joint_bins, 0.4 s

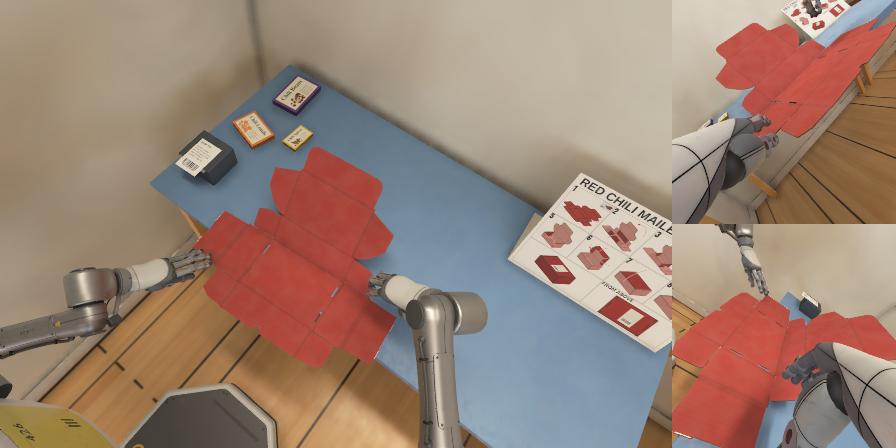R joints 45 48 -33 94 90 -78 -46, 654 -228 928, 2 0 -100, 9 100 0, 100, tips 9 -7 134, 25 108 136, 7 111 135, -11 111 131. L joints -21 41 -26 137 6 -54 25, 391 264 798, 14 -5 -99, -94 31 -15, 39, tips 30 -105 101, 29 -155 104, 5 -165 110, -19 -154 108. Torso joints 750. Base. Camera 367 -247 1828, 38 25 -89, 60 -80 3

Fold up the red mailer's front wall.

116 113 114 156 90 153 146 194 128 134 128 128 124 128 128 124 128 128 120 128 75 99 127 113 87 190 114 96 128 128 128 128 128 128 128 128 128 128 128 128 128 128 128 128
